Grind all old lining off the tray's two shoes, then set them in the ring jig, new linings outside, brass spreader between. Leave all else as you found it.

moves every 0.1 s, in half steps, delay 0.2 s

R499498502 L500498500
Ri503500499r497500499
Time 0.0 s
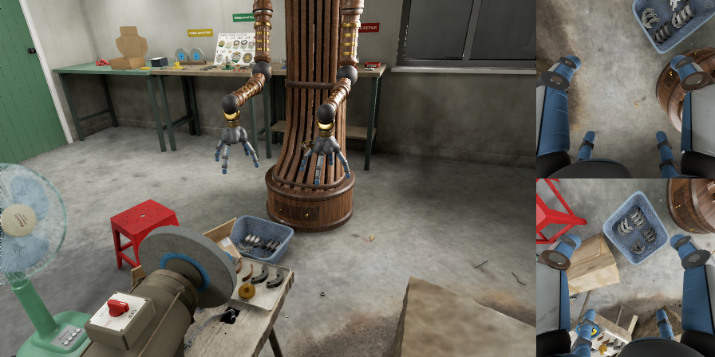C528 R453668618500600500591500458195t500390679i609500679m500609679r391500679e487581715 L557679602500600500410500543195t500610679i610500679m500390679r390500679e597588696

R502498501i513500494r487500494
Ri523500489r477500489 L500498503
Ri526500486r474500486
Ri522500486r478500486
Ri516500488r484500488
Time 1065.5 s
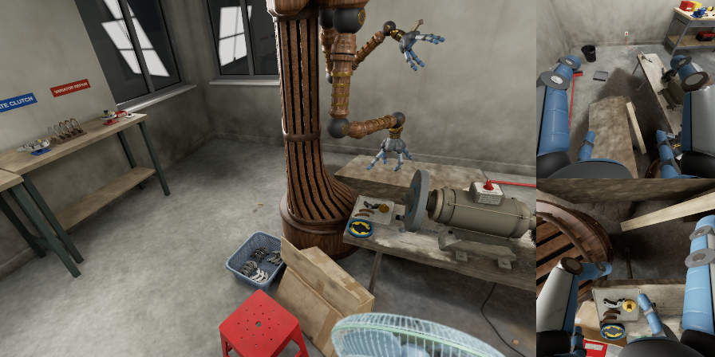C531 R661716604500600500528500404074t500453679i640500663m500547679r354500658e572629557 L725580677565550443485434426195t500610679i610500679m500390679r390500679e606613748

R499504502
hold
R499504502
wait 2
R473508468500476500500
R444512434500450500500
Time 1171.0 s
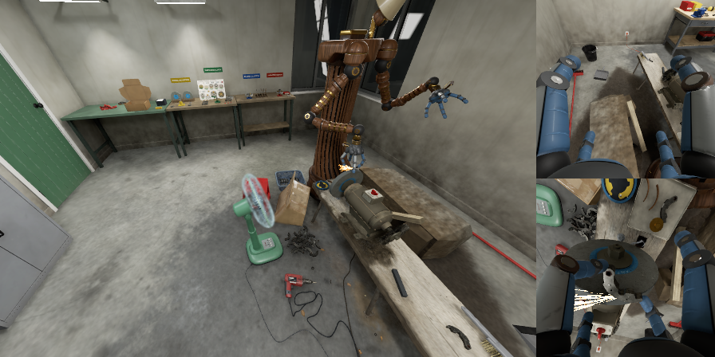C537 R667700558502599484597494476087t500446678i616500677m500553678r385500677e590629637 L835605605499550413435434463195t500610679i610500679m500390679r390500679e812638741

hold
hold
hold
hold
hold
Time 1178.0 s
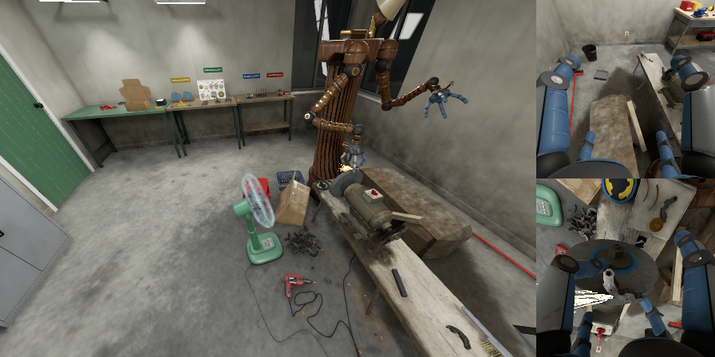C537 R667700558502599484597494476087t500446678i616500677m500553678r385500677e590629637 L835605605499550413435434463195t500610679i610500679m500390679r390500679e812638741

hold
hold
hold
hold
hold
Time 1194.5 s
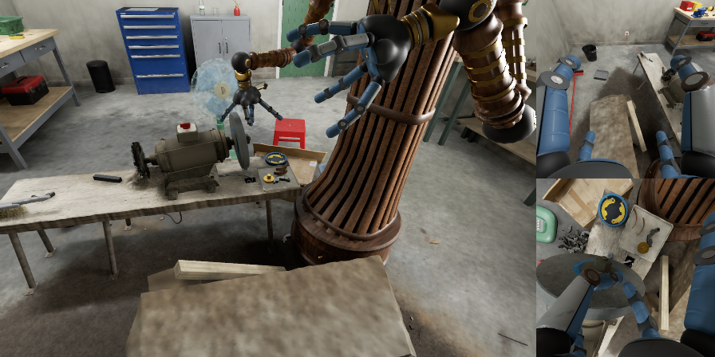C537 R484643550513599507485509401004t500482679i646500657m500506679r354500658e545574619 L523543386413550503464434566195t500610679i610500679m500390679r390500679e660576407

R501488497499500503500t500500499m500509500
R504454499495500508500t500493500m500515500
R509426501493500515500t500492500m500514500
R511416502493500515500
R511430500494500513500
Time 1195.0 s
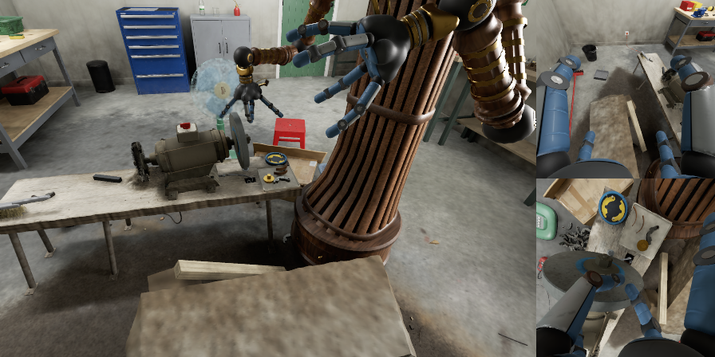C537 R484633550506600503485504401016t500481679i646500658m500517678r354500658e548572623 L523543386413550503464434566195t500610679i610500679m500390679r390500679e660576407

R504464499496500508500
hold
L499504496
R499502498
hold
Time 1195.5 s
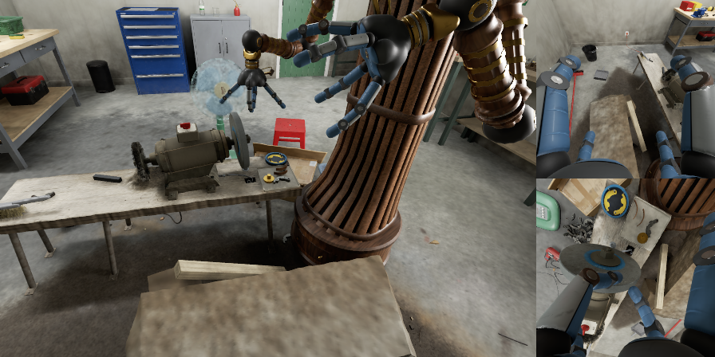C537 R485624550500600500485500401022t500479679i646500658m500521679r354500658e551570626 L523543386413550503464434566195t500610679i610500679m500390679r390500679e660576407

hold
hold
hold
hold
R474496511498538505500
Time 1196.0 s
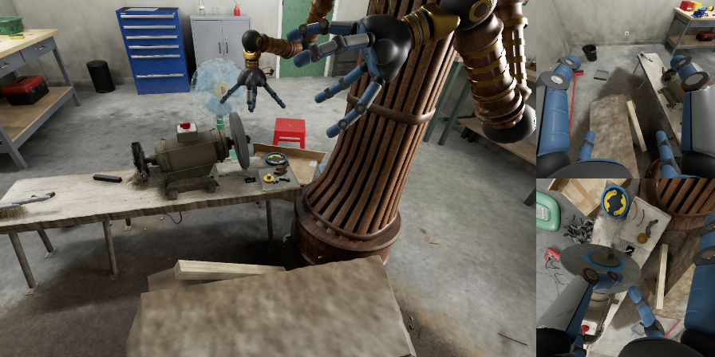C537 R486624550500600500485500401022t500479679i646500658m500521679r354500658e552570626 L523543386413550503464434566195t500610679i610500679m500390679r390500679e660576407

R449492525495574508500e550528469
R437490527493588509500e546538451
R432492523493590509500e534544435
R421496516492590507500e516550414
R415500507491586505500e496548401
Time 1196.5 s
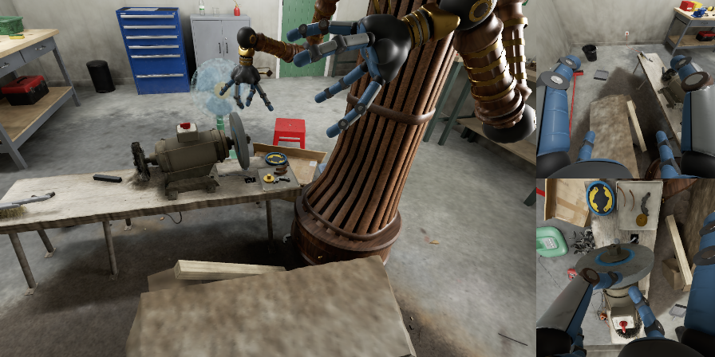C537 R473622556493600497431493428022t500479679i646500658m500521679r354500658e559579614 L523543386413550503464434566195t500610679i610500679m500390679r390500679e660576407

R427502499494568502500e483536411
R440504494496548501500
R447504494498540501500
R449504493498538501500e470510458
R452506490498536501500e461498493
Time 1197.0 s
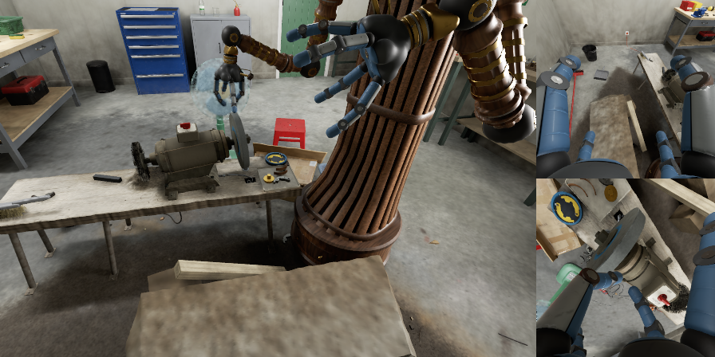C537 R453622557490599495402490484022t500479679i646500658m500521679r354500658e553588589 L523543386413550503464434566195t500610679i610500679m500390679r390500679e660576407

R451508488500530500500e454488521
R450508484500526500500e448480534
R449508482499526498500e445476535
R450506484499526498500e444474533
R449506482497526499500e446472532
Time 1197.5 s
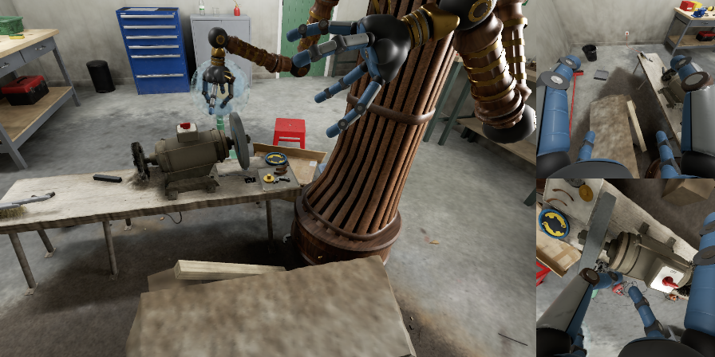C537 R442624554492600497401492510022t500479679i646500658m500521679r354500658e539585592 L523543386413550503464434566195t500610679i610500679m500390679r390500679e660576407

R437510478497532497500e427462535
R420514472498540494500e402446535
R407516468500546494500e387434528
R395518463500552494500e376420515
R386518460500556494500e368408499
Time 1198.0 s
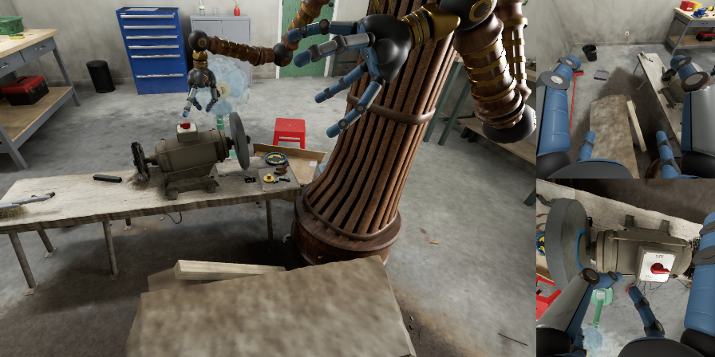C537 R423627549496600499410497544022t500479679i646500658m500521679r354500658e514572599 L523543386413550503464434566195t500610679i610500679m500390679r390500679e660576407

R414510469501542496500e406428492
R462502484e466470500
hold
hold
hold
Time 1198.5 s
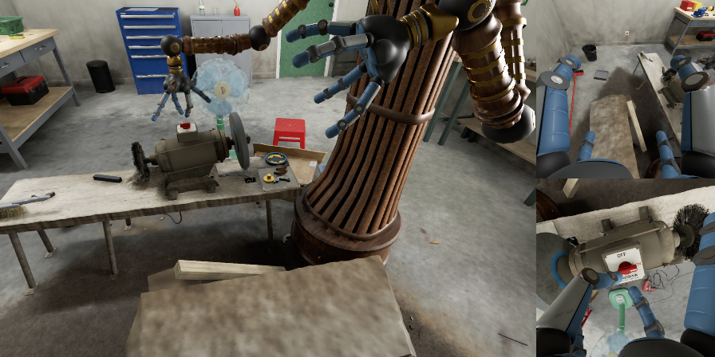C537 R406629544501600500427501568022t500479679i646500658m500521679r354500658e494558597 L523543386413550503464434566195t500610679i610500679m500390679r390500679e660576407

hold
R497504497
R496504495
hold
hold
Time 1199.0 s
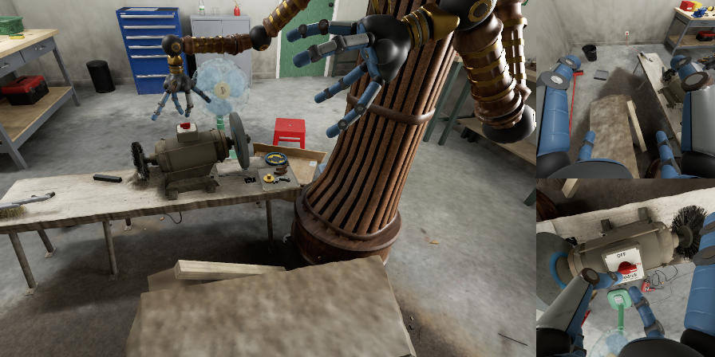C537 R406629544500600499426500568022t500479679i646500658m500521679r354500658e494558597 L523543386413550503464434566195t500610679i610500679m500390679r390500679e660576407

hold
hold
R502518499
R502536499503502501500
R501544497
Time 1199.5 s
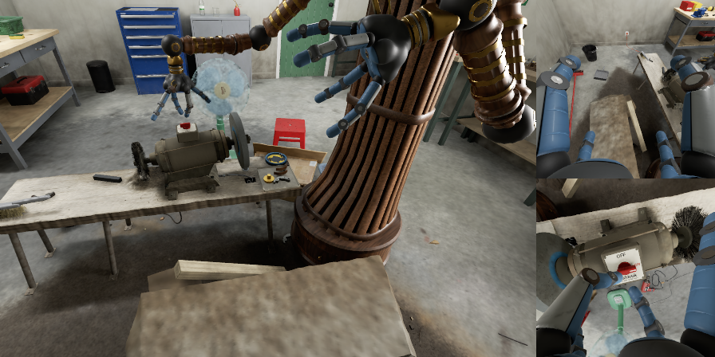C537 R406630544500600499426500568022t500479679i646500658m500521679r354500658e494558597 L523543386413550503464434566195t500610679i610500679m500390679r390500679e660576407

R501542497
R501542497
R501540497e499496504
R499526498
hold
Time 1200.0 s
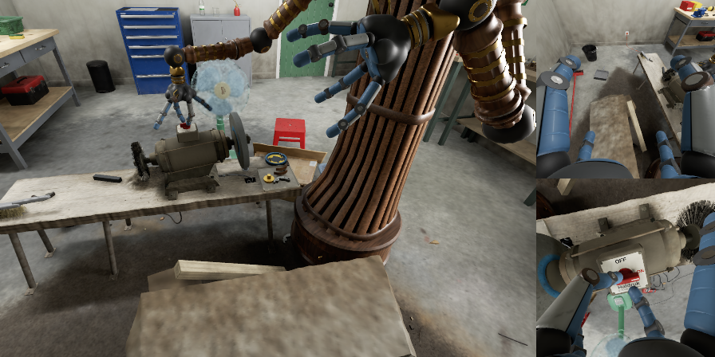C537 R406642543500600500427500568022t500479679i646500658m500521679r354500658e495560595 L523543386413550503464434566195t500610679i610500679m500390679r390500679e660576407

hold
hold
hold
Rt500501499
R502502499
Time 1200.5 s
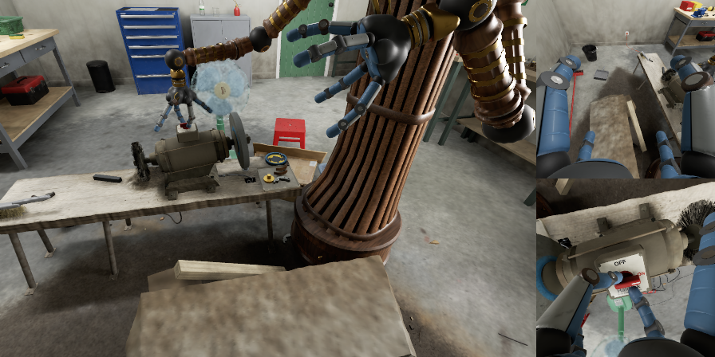C537 R406642544499600500427499568022t500479679i646500658m500521679r354500658e495559596 L523543386413550503464434566195t500610679i610500679m500390679r390500679e660576407

hold
hold
hold
Rt500501500
R499502498499492498500
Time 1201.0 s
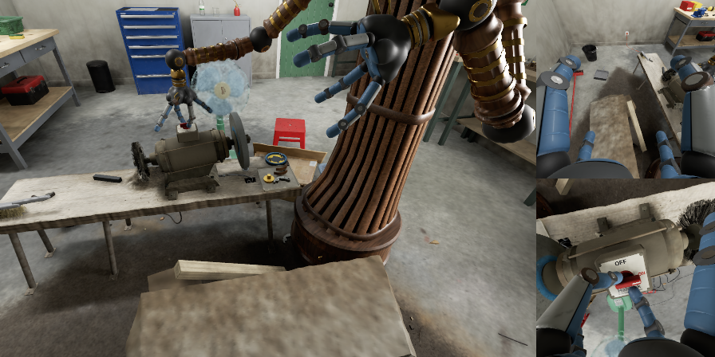C537 R406642544499600500427499568022t500479679i646500658m500521679r354500658e495560596 L523543386413550503464434566195t500610679i610500679m500390679r390500679e660576407

R499502498499464498500
R499502496499436498500
R497502499500426500500
R499502498500424500500t500502499
R499502503502424499500t500503499
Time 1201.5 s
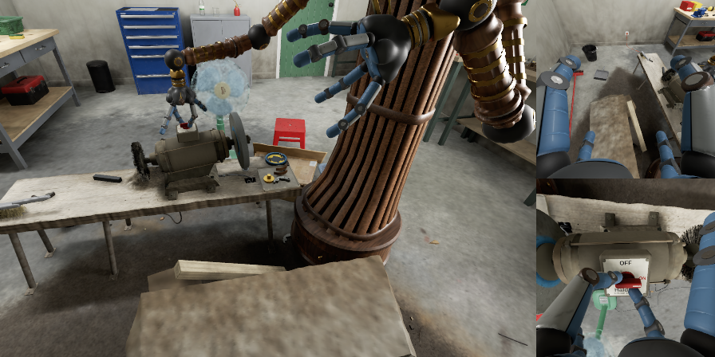C537 R406643543500600500406500535023t500478679i646500658m500521679r354500658e492556598 L523543386413550503464434566195t500610679i610500679m500390679r390500679e661576407

R499502504502424499500
R499502503500424500500m503499500
R498502501500422500500m501499500
R497500499500422500500t500502499m500499500
R499500496500424500500
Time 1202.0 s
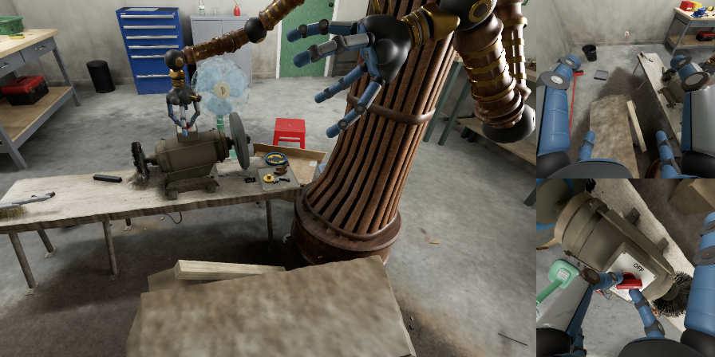C537 R407643544500600500406500465022t500480679i646500658m501522679r354500658e488549602 L523543386413550503464434566195t500610679i610500679m500390679r390500679e660576407

R499500498500424500500e502500506
R497498499500426500500t500501499m500498499e508506504
R499494498500436500500
R501482497500448500500t500499500m500497498e502498510
R501464497500472500500t500499501m500499499e510506511
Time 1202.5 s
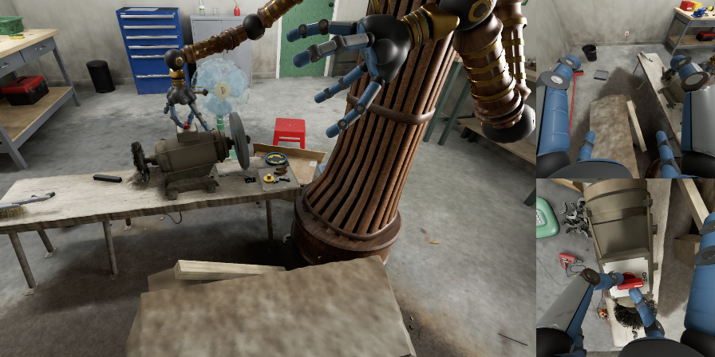C537 R406642544500600500450500413021t500481678i646500658m500521679r354500658e487547603 L523543386413550503464434566195t500610679i610500679m500390679r390500679e660576407

R501454496e507500512
R499468498502500499500e502494510
hold
hold
hold
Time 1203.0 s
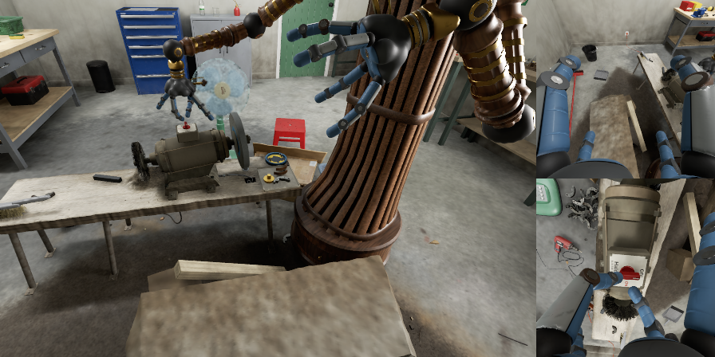C537 R406634544500600500462500408021t500480679i646500658m500520678r354500658e487546605 L523543386413550503464434566195t500610679i610500679m500390679r390500679e660576407

hold
hold
hold
R520464510t500496500m500504501
R539426524t500490500m500510501
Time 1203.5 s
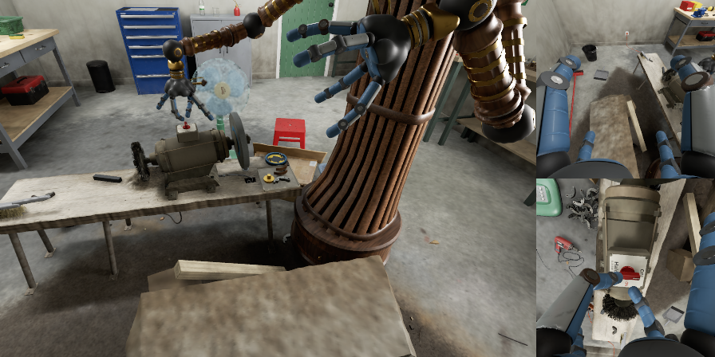C537 R406634544500600501461500408021t500480679i646500658m500520678r354500658e487546605 L523543386413550503464434566195t500610679i610500679m500390679r390500679e660576407

R546410534t500485500m500515501
R552414537500504500500t500483500m500518500
R553420547502514499500t500482500m500519500
R556428561504524499500t500482500m500519500
R560438576506538500500t500482500m500519500
